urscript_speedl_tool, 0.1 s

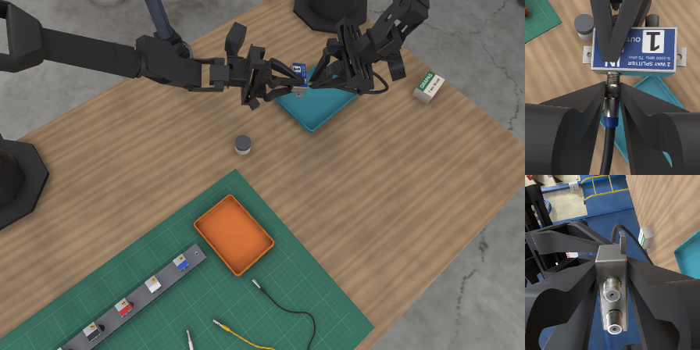R 95 546 439, 99 12 6, -13 99 11, 17. L 132 546 439, -57 82 -6, -6 3 100, 10. Camera 701, 4 91 40, 100 -5 0

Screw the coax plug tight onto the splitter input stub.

speedl(in_tool([0.000, -0.005, 0.001, 0.01, -0.01, 2.07]), a=5) # right
rq_move(228) # right
speedl(in_tool([0.000, 0.000, 0.000, 0.00, 0.00, 0.00]), a=5) # left
rq_move(254) # left
